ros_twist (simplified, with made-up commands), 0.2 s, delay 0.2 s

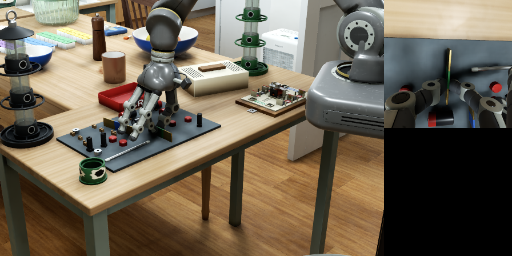R 561 80 798, 5 12 -99, 41 91 13, 0, tips 0 -12 176, 30 105 173, 0 9 178, -30 94 176. Base. Camera -20 1280 1403, 34 -84 -42, -93 -37 1

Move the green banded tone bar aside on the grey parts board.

twist: {linear: {x: 0.000, y: 0.000, z: 0.000}, angular: {x: 0.00, y: 0.00, z: 0.00}}
gripper: {position: 0.012}
thumb: {thumb_x: 0.000, thumb_y: -0.023, thumb_z: 0.001}
index: {index_x: 0.000, index_y: 0.024, index_z: -0.019}
middle: {middle_x: 0.000, middle_y: 0.033, middle_z: 0.001}
ring: {ring_x: 0.000, ring_y: 0.044, ring_z: -0.020}
cmd_vel: {linear: {x: 0.000, y: 0.000}, angular: {z: 0.00}}
